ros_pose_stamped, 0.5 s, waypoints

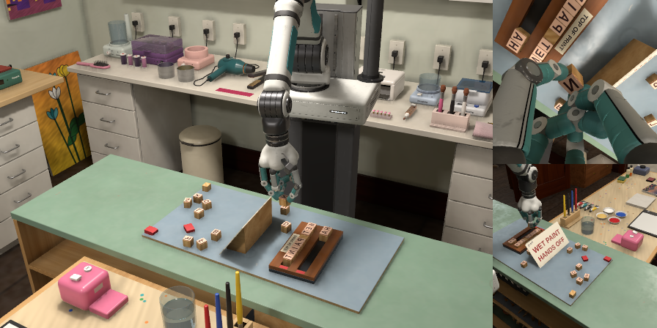R 566 79 159, 3 8 -100, -34 -94 -9, 17, tips 0 -26 148, -14 4 118, 7 10 148, -7 10 148, 20 7 91. Base. Camera 1795 496 927, -82 -34 -46, -37 93 -4
pose: {position: {x: 0.5663, y: 0.0794, z: 0.1588}, orientation: {x: -0.984, y: 0.174, z: -0.010, w: 0.043}}
gripper: {position: 0.0173}
thumb: {thumb_x: 0.0000, thumb_y: -0.0259, thumb_z: 0.1478}
index: {index_x: -0.0138, index_y: 0.0042, index_z: 0.1185}
middle: {middle_x: 0.0069, middle_y: 0.0101, middle_z: 0.1476}
ring: {ring_x: -0.0067, ring_y: 0.0098, ring_z: 0.1475}
little: {little_x: 0.0199, little_y: 0.0070, little_z: 0.0915}
base: {forward: 0.0000, left: 0.0000, turn_left: 0.000}

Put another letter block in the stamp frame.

pose: {position: {x: 0.5608, y: 0.1768, z: 0.0862}, orientation: {x: -0.997, y: 0.055, z: -0.002, w: 0.061}}
gripper: {position: 0.0026}
thumb: {thumb_x: 0.0000, thumb_y: -0.0176, thumb_z: 0.1444}
index: {index_x: -0.0167, index_y: 0.0053, index_z: 0.1148}
middle: {middle_x: 0.0032, middle_y: 0.0048, middle_z: 0.1446}
ring: {ring_x: -0.0027, ring_y: 0.0044, ring_z: 0.1443}
little: {little_x: 0.0196, little_y: 0.0066, little_z: 0.0930}
base: {forward: 0.0000, left: 0.0002, turn_left: 0.000}
